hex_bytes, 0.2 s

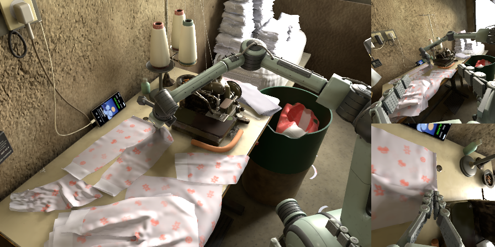R -95 732 859, -17 82 55, 65 -33 69, 2. L 216 518 303, -34 7 94, 94 6 34, 116. Camera 1536, 0 65 76, 100 -1 0

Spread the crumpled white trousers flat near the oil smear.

7D078A85A873800838FFF800800800800800800000
